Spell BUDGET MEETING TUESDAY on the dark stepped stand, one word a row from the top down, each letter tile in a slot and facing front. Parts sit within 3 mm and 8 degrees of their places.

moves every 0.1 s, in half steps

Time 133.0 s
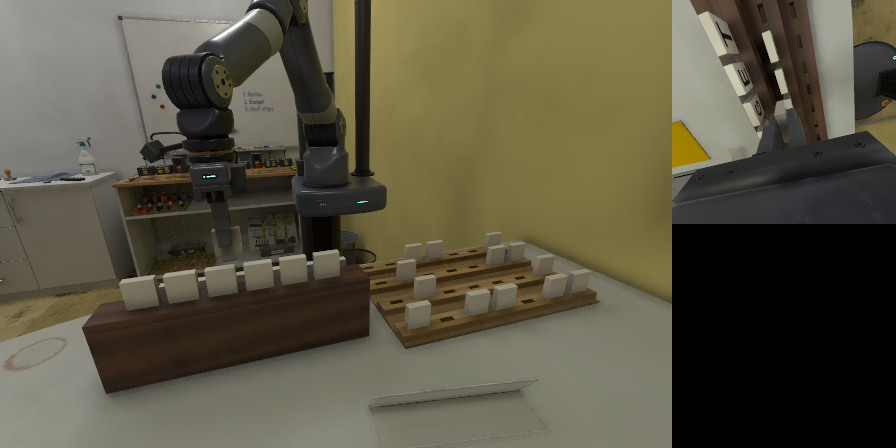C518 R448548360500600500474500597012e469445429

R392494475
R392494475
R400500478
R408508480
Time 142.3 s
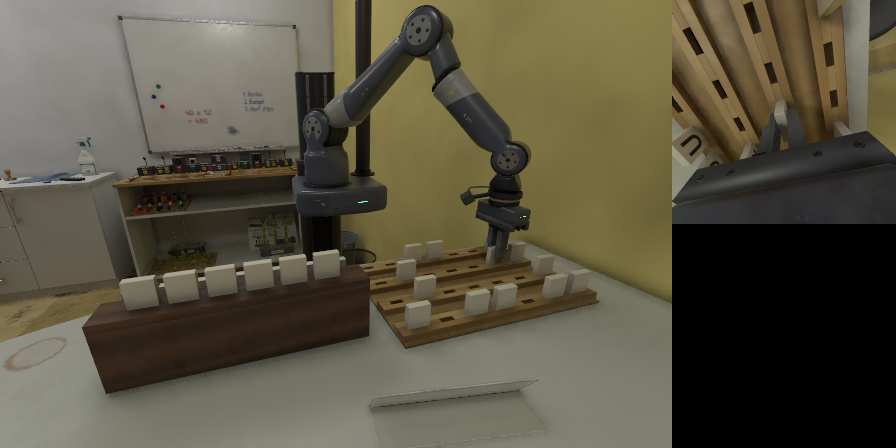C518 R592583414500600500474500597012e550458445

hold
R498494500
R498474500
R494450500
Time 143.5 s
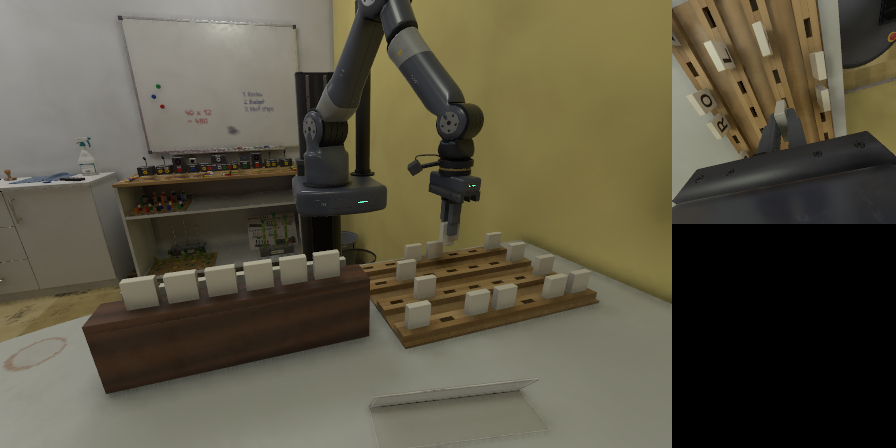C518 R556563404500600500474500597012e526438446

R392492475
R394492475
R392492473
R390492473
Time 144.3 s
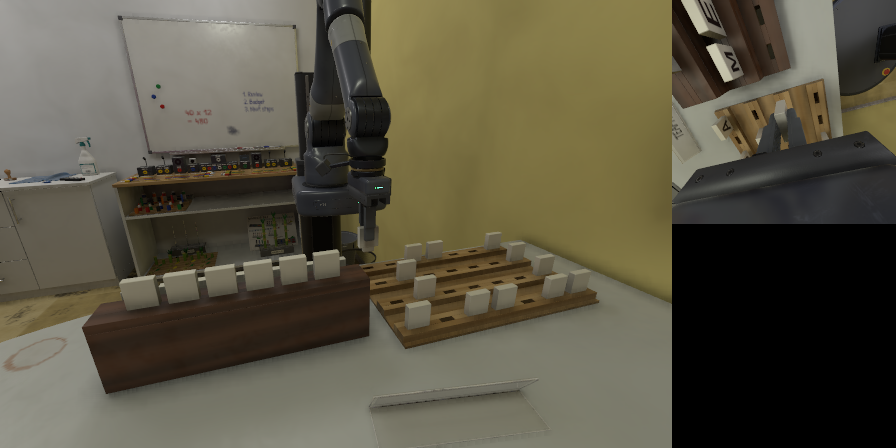C518 R509560392500600500474500597012e500433441

R398494473
R408498476
R435508484
R459514491
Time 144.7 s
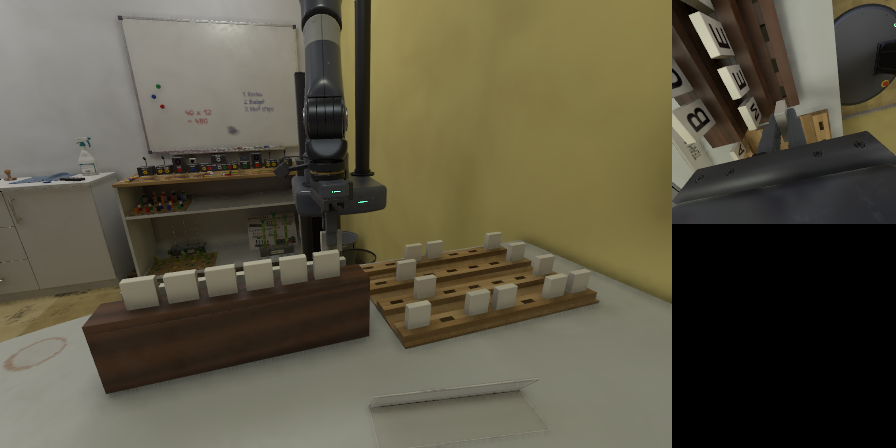C518 R491561388500600500474500597012e491434438

R482512495
R494508498
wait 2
R500500502
hold
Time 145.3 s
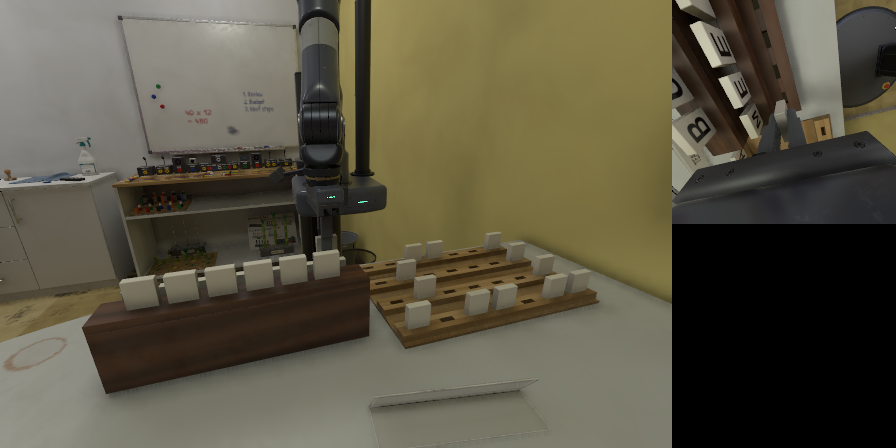C518 R490563387500600500474500597012e489435437

hold
hold
hold
R500500502
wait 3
R498524502
R498548502
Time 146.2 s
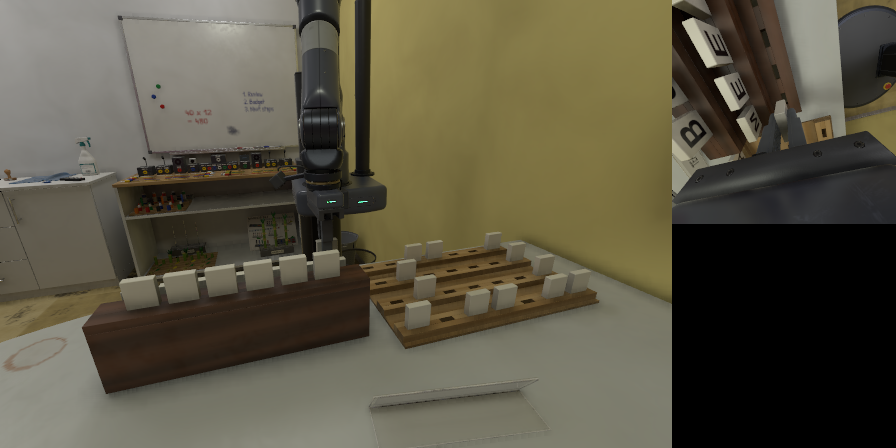C518 R490567388500600500474500597012e490436435

R498558502
R498552500
R498540502
R500528502
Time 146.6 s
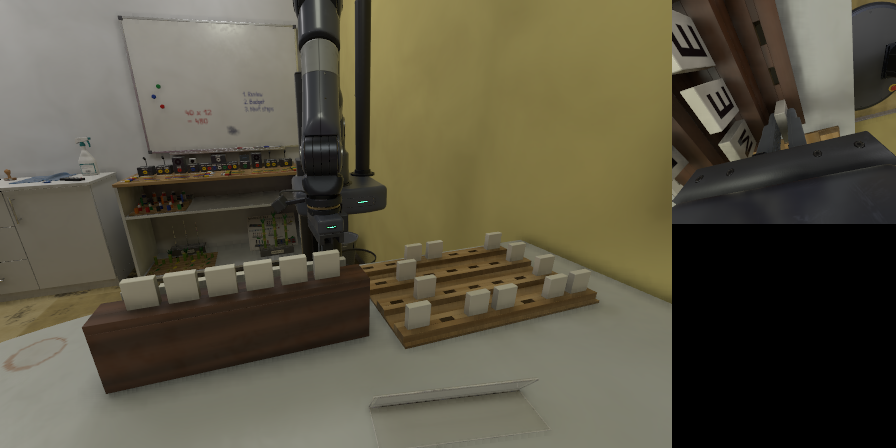C518 R490577388500600500474500597012e489443428

R500518502
R500514500
R500508502
hold
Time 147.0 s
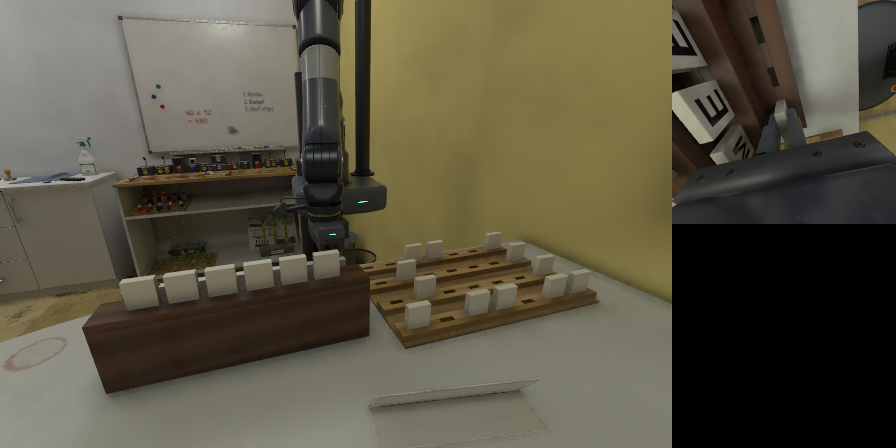C518 R490580388500600500474500597012e490445425

R498500502
hold
R498500500500500500510
R500500502500500500509
hold
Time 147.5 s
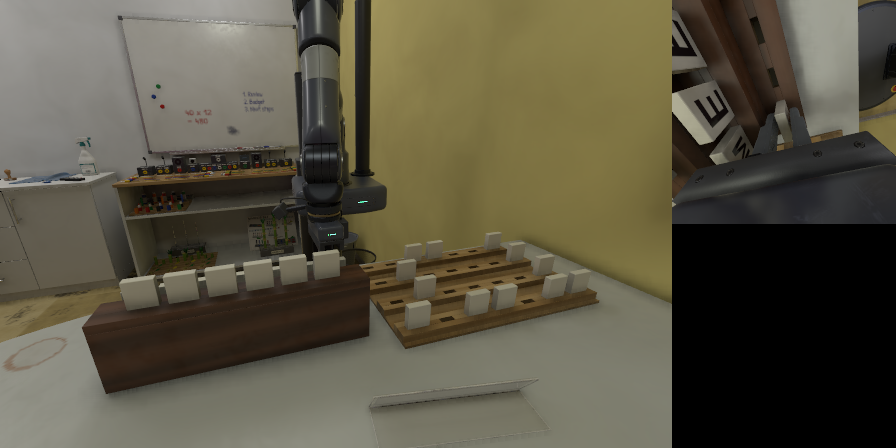C518 R490580388500600500474500597022e489445425

hold
R498494500
R498476500
R502452500
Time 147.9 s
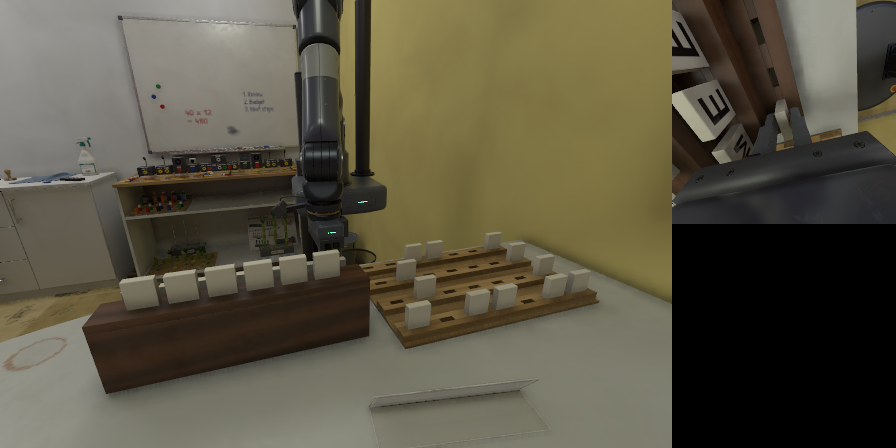C518 R490578387500600500474500597021e489444427

R514428501
R530416498
R556426496
R580446495
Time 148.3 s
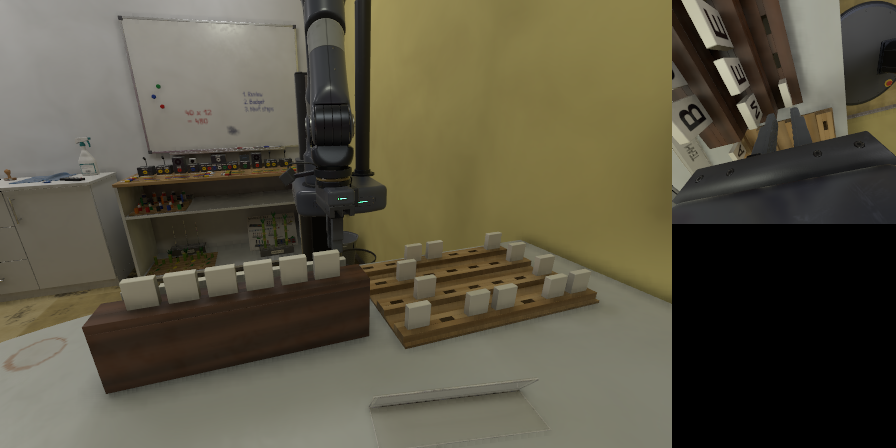C518 R497562387500600500474500597021e493435437

R594468492
R602484489
R604500491
R604506493
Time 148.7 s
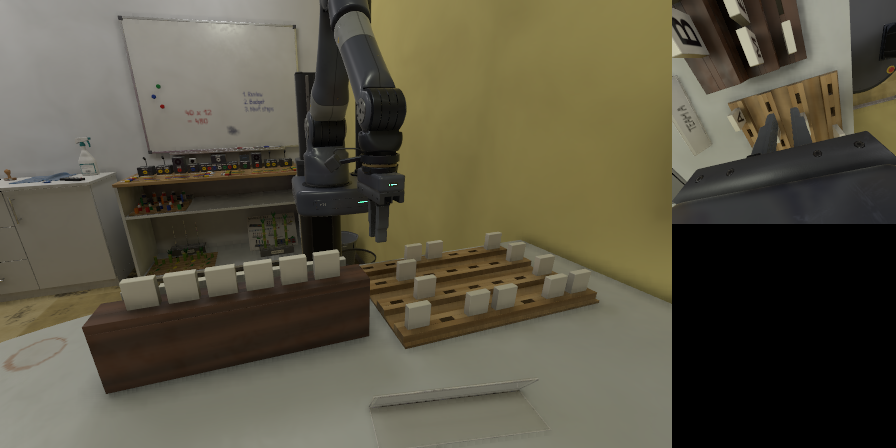C518 R519558385499600500474500597021e504435439

R604510491
R602512491
R602514491
R602514491
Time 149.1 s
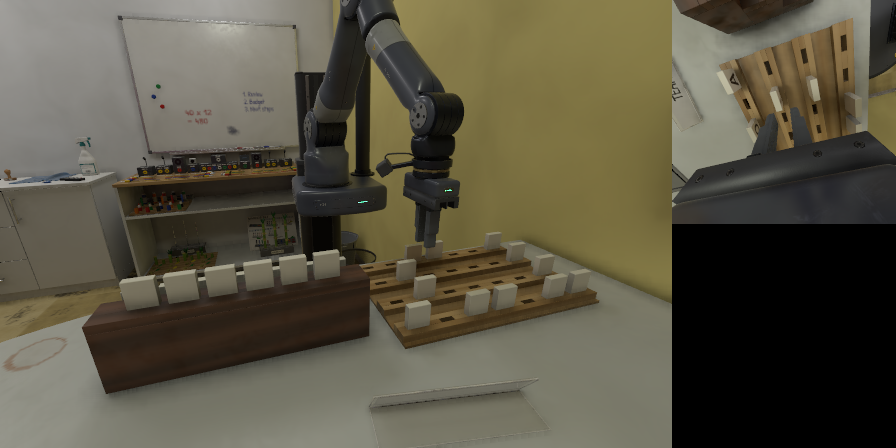C518 R542560383499600500474500597021e516441436

R604514491
R602514491
R604514491
R600514491
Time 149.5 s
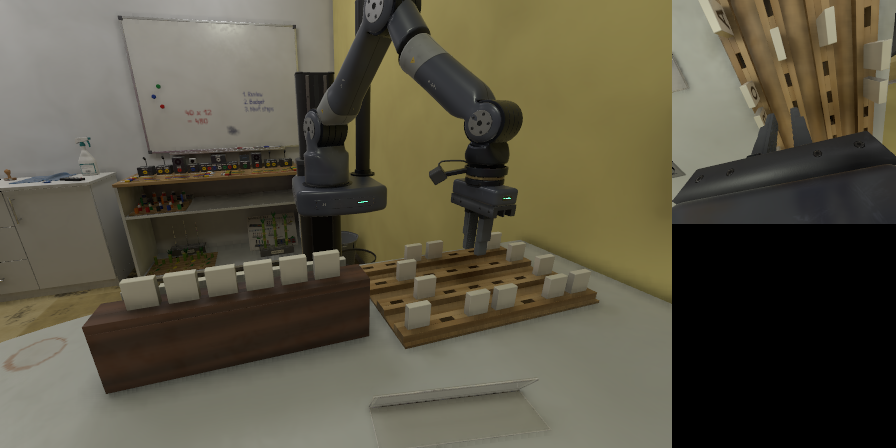C518 R565564381499600500474500597021e529450434

R600514491
R602514491
R602514491
R596516492
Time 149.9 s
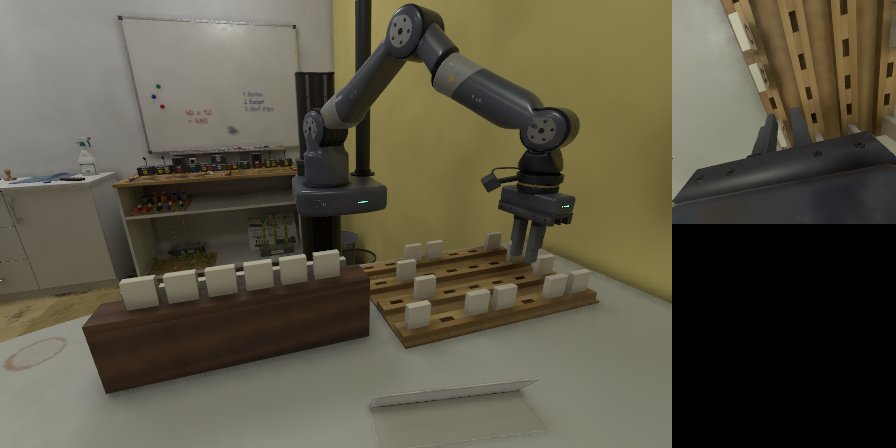C518 R588567379499600500474500597021e541462432

R578520495
R558522496
R534520498
R514516499
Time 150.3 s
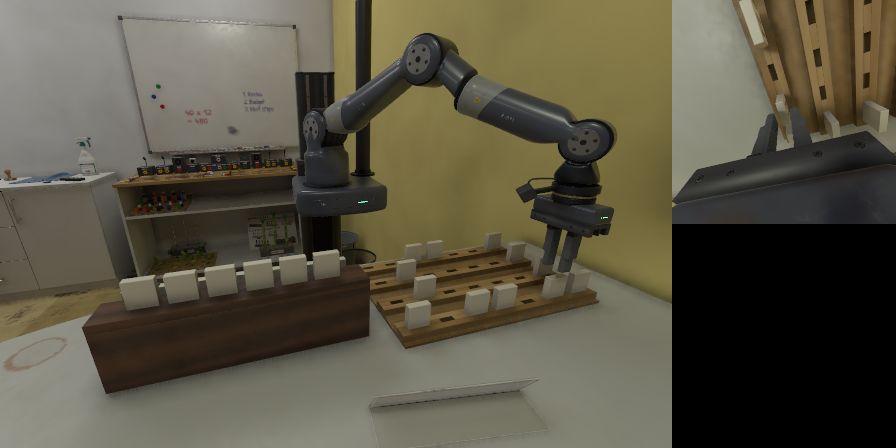C518 R601572377500600500474500597021e548474431

hold
R500500500
hold
hold
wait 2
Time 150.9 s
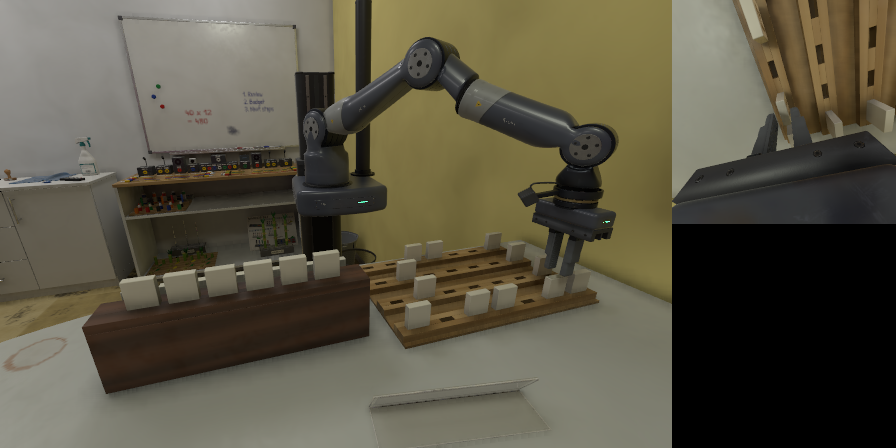C518 R602573377500600500474500597021e549476431

R496496502
hold
hold
hold
R498518500
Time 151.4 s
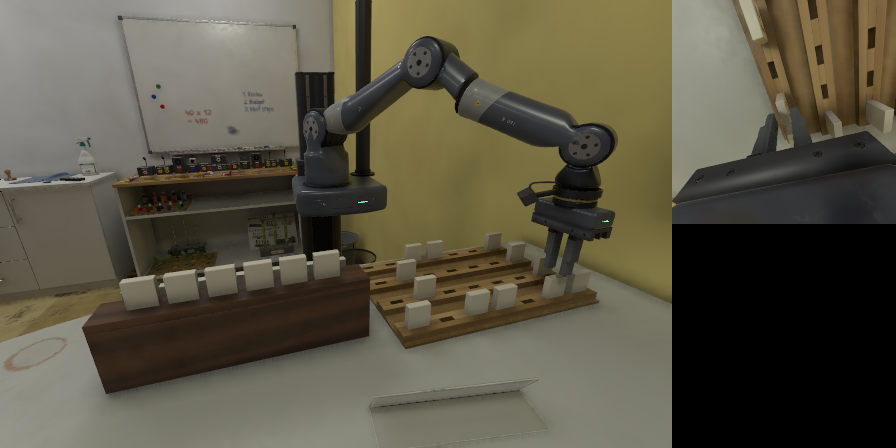C518 R602573377500600500474500597021e549475431

R498536502
R498542502
R498534502
R498520502
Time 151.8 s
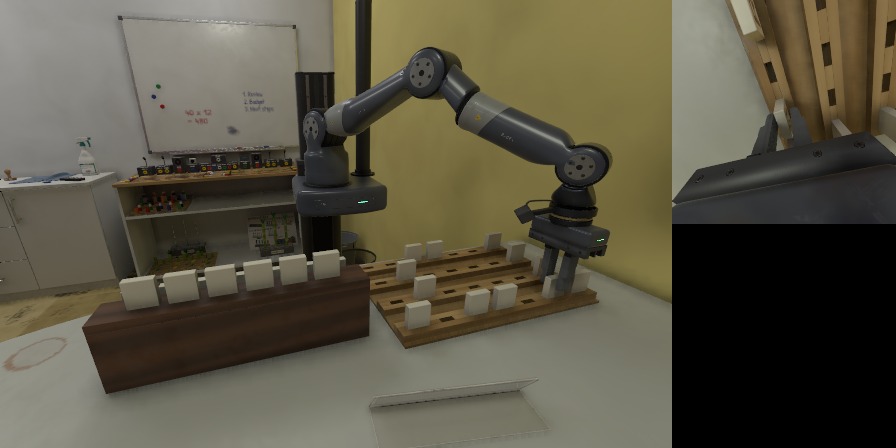C518 R602582377500600500474500597021e550480430

hold
hold
R498498500500500500479
hold
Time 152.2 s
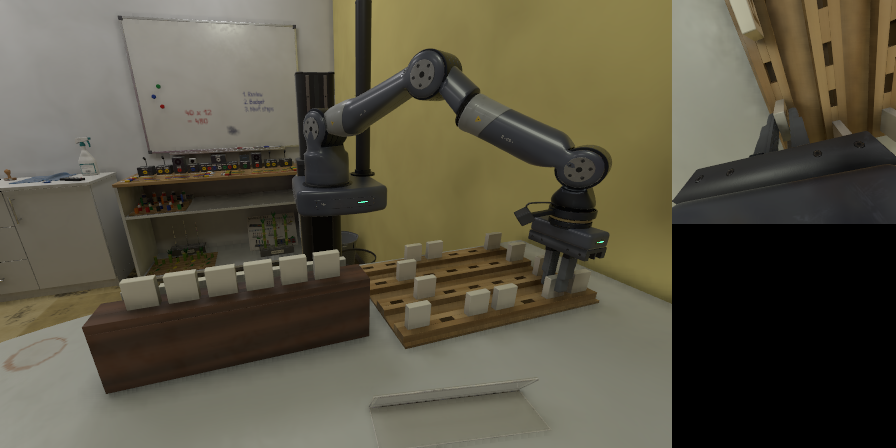C518 R602582377500600500474500597013e550481429

hold
hold
R498494502
R496472502
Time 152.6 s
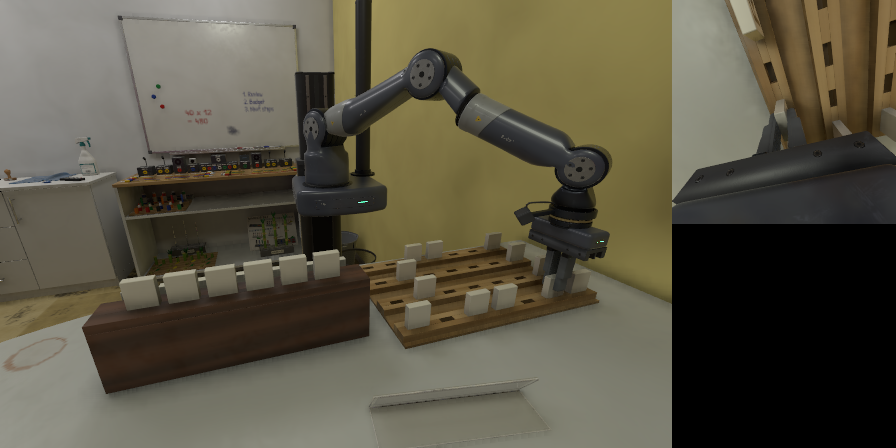C518 R602582377500600500474500597012e550481429

R494448502
R476430502
R452426503
R422438505
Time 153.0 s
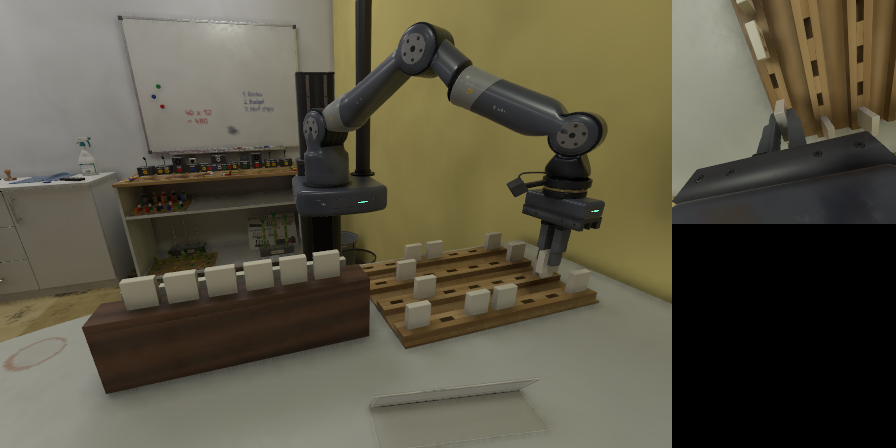C518 R594567378500600500474500597012e545469432

R402458506
R394474507
R390482507
R390488509
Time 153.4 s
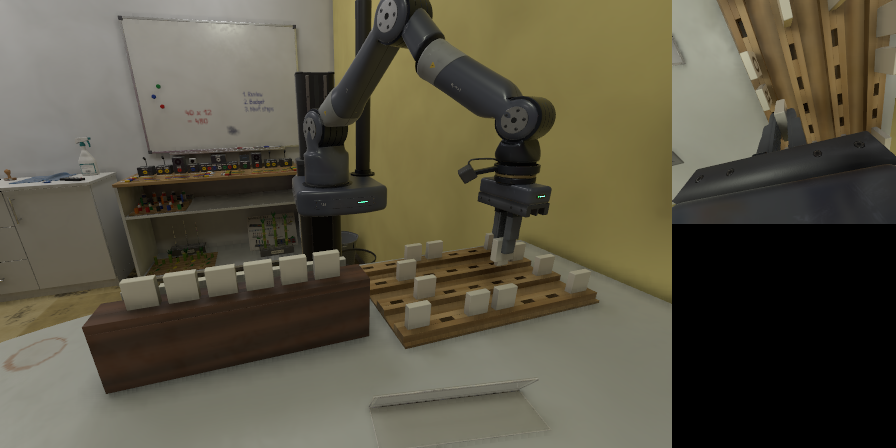C518 R571562379500600500474500597012e533453433

R388488509
R388488507
R388486507
R388486507
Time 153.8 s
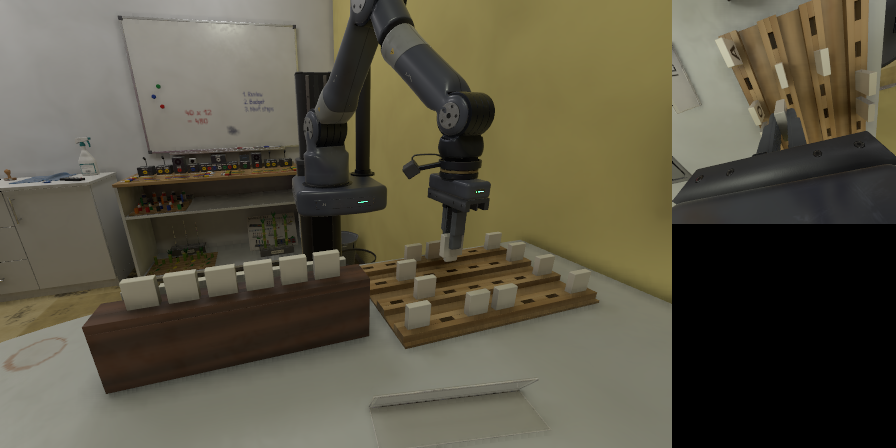C518 R547560380500600500474500597012e520444435

R388486507
R388488507
R392488507
R392488507
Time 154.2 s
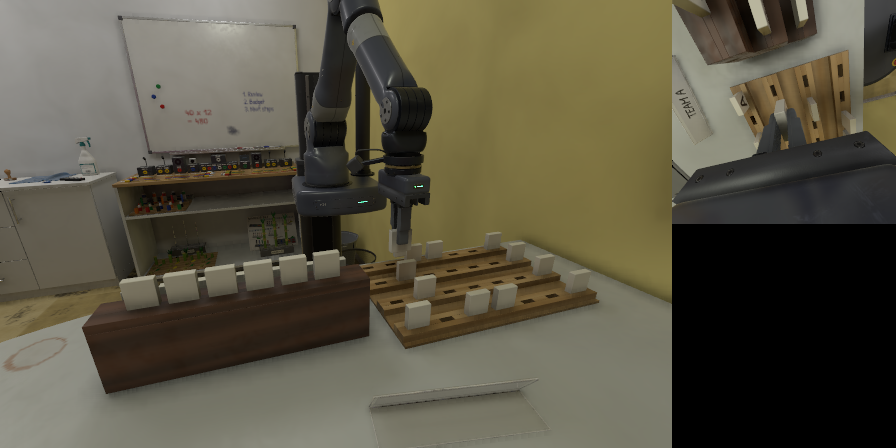C518 R523557382500600500474500597012e507437437

R392488507
R388488507500500500500
R392488507
R390490507
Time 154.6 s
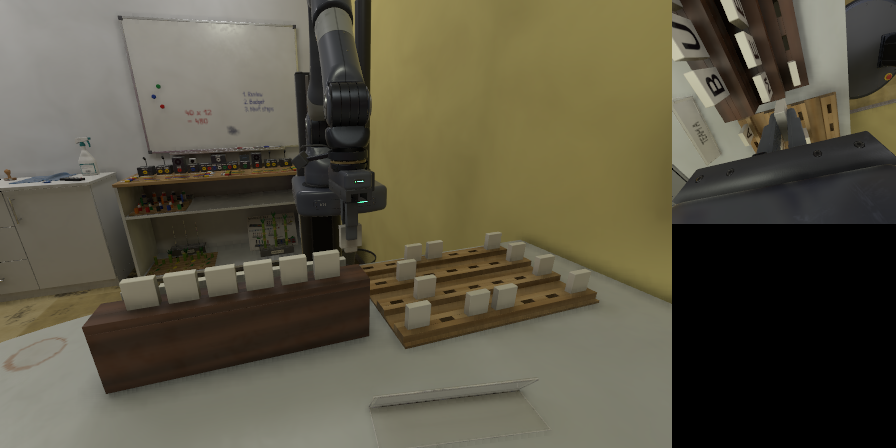C518 R499555383501600500474500597012e495434439

R392496507
R400512507
R416526505
R446530504
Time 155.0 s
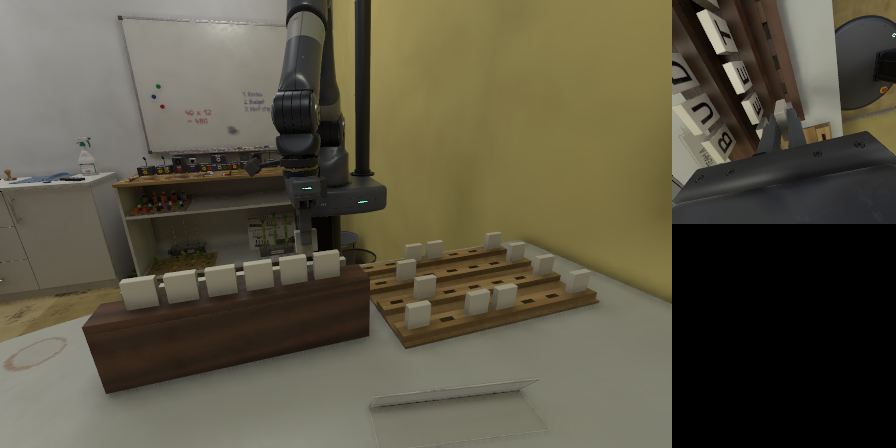C518 R479559384500600500474500597012e484434438

R474528502
R492520501
R498512502
R500504502
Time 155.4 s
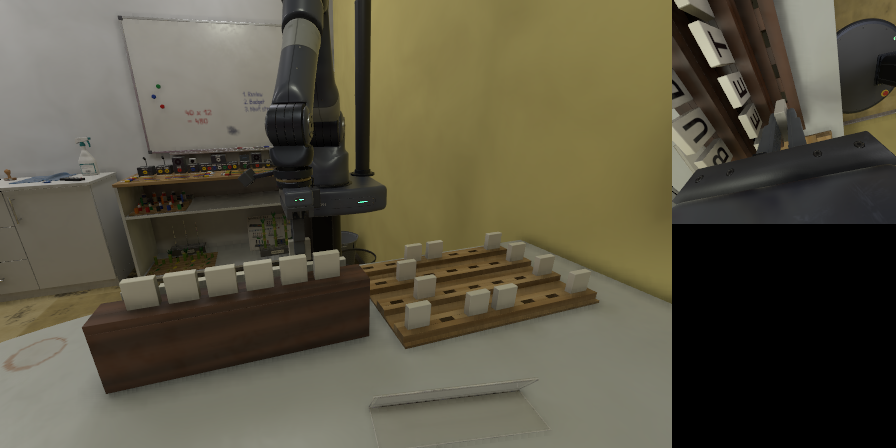C518 R477563384500600500474500597012e482437435

hold
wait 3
R500500500
R502500500
hold
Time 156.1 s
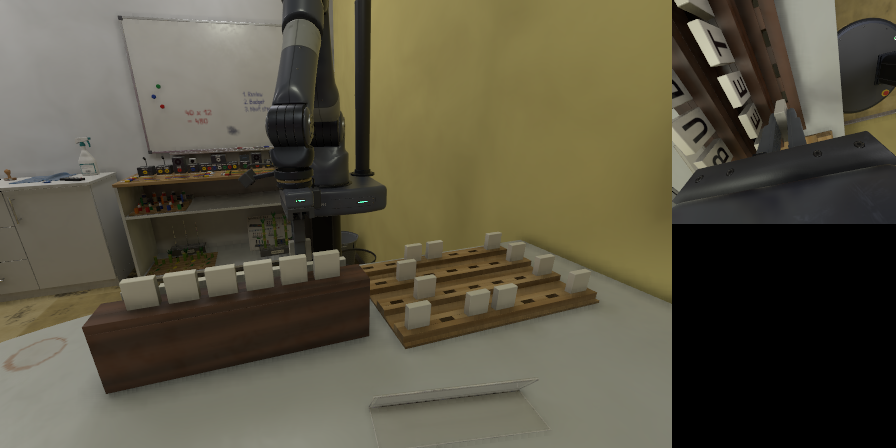C518 R477563384500600500474500597012e483437435

hold
hold
R498524502
R498548502
R498558502
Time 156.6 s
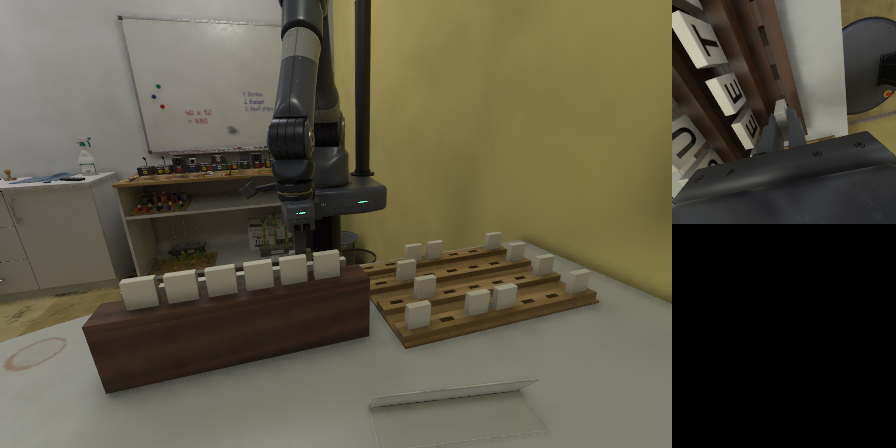C518 R477570384500600500474500597012e482440431

R498552502
R500538502
R500524502
R500518502
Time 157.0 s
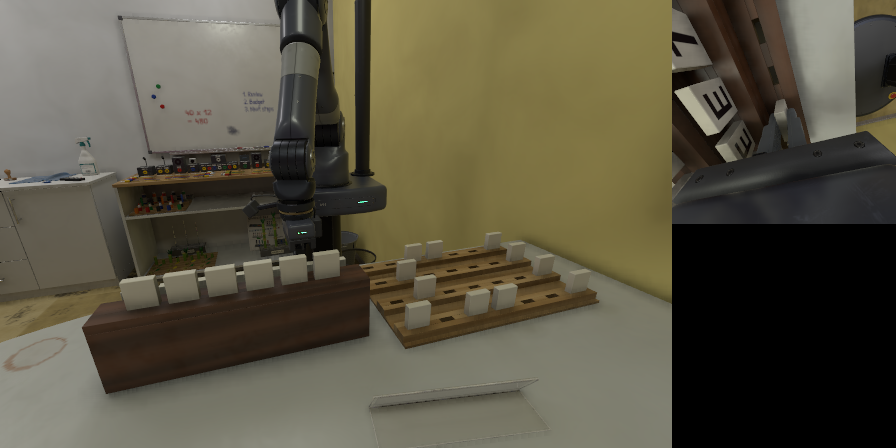C518 R477578384500600500474500597012e482445426

R500516502
R500508502
hold
R500500502
hold
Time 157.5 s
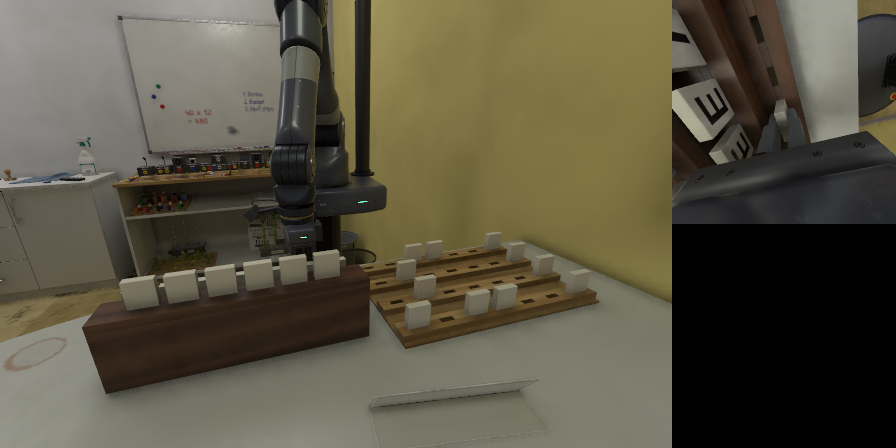C518 R477580384500600500474500597012e481447425

R500500502500500500510
R500500502500500500509
hold
hold
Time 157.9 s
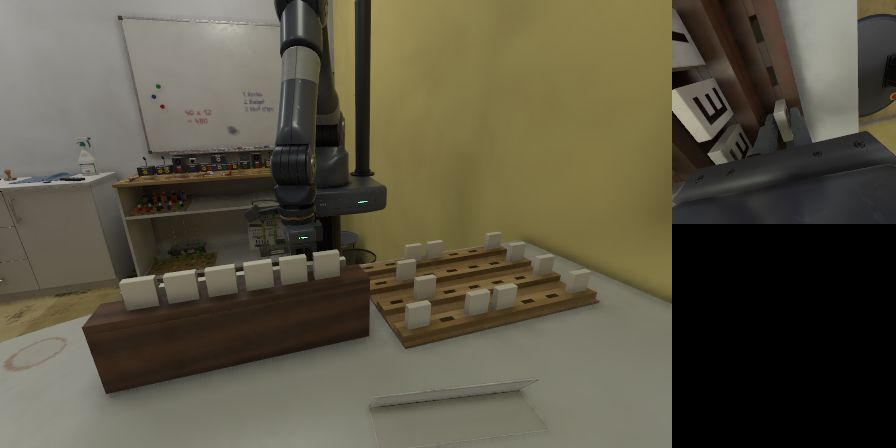C518 R477580384500600500474500597021e481447425

R498494500
R498474500
R502450502
R520430505
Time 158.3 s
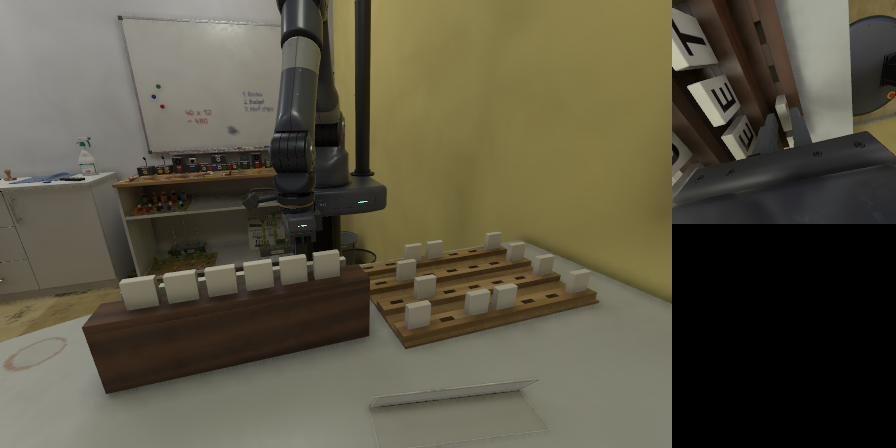C518 R478572384500600500474500597021e482443428

R543422507
R571438509
R595462512
R607484513
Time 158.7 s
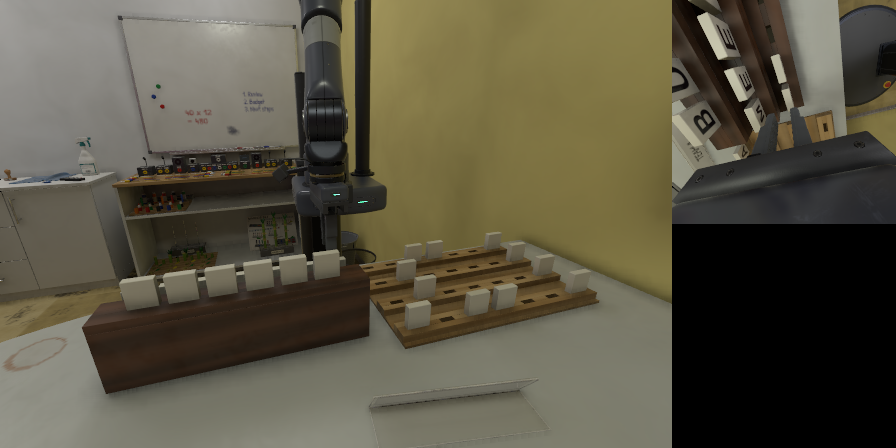C518 R495561386499600500474500597021e491435437

R609496515
R609504515
R607506513
R609508513
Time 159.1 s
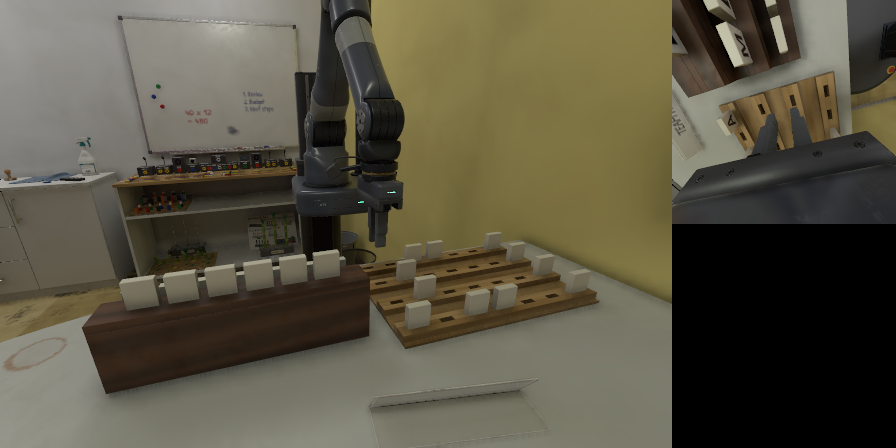C518 R519562389499600500474500597021e503435438

R609508515
R607508513
R609508513
R607508515
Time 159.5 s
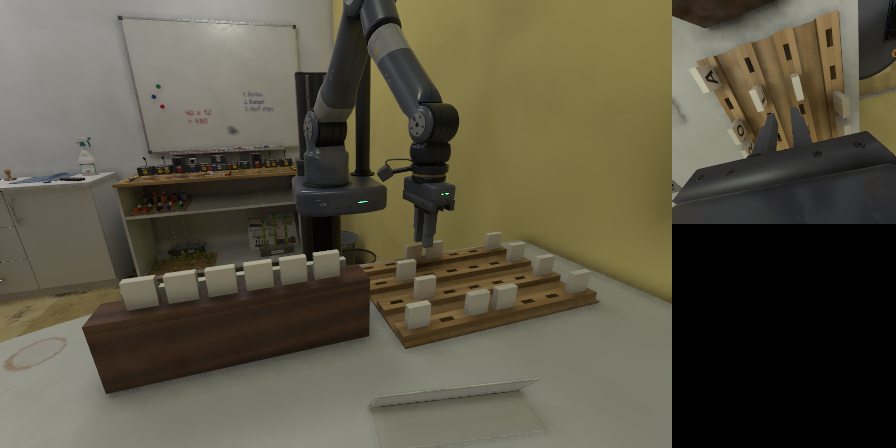C518 R544564392499600500474500597021e516439439

R607506513
R607506513
R609508513
R609508515
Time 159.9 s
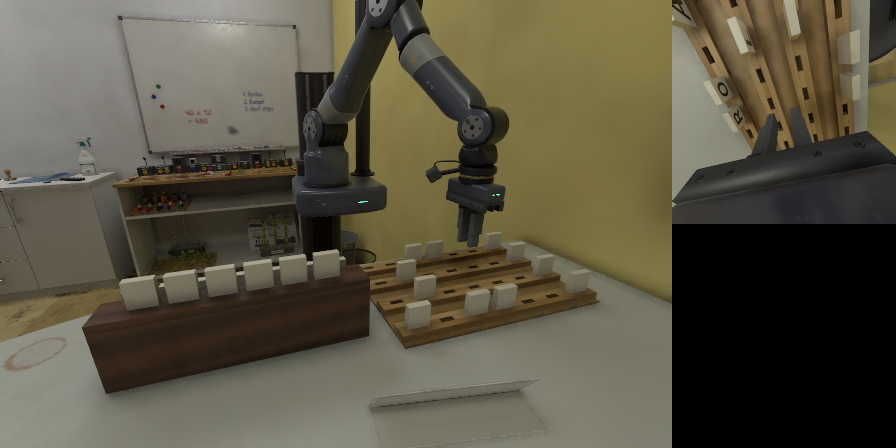C518 R568566395500600500474500597021e529445440

R609508513
R607506513
R605506513
R605508513
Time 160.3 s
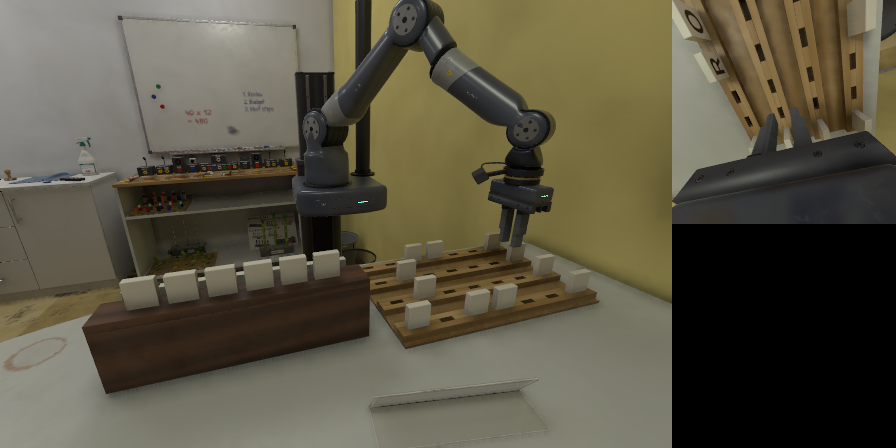C518 R592567398500600500474500597021e542453441

R605510513
R589514512
R569518510
R540518505
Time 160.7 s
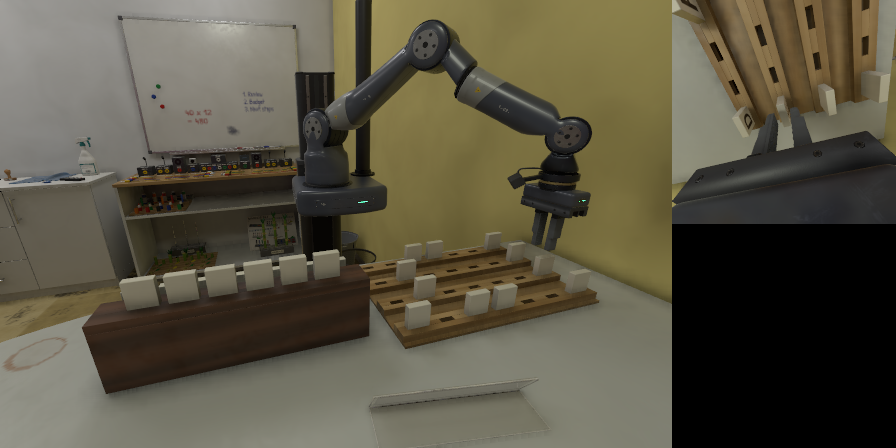C518 R610571400500600500474500597021e553465443

R516516503
hold
R500500500
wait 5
R496498500
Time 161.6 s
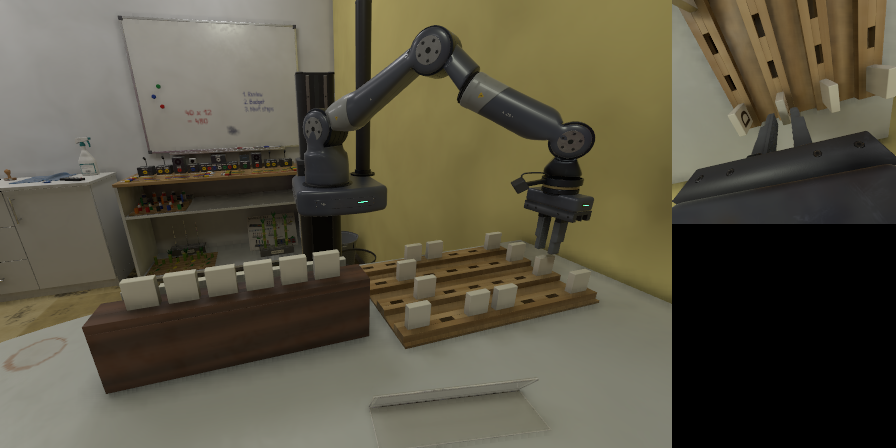C518 R612573400500600500474500597021e554468442

hold
hold
hold
R498518500
R498538500
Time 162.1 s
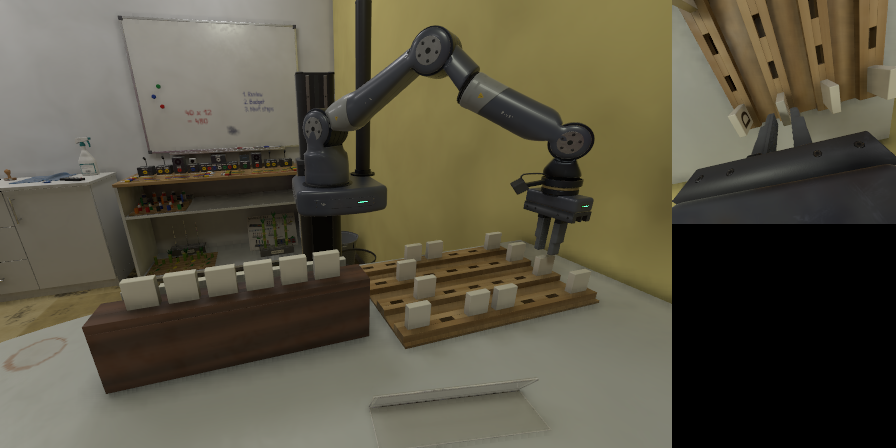C518 R611574400500600500474500597021e555469442

R498544500
R498536500
R498520502
R498504502
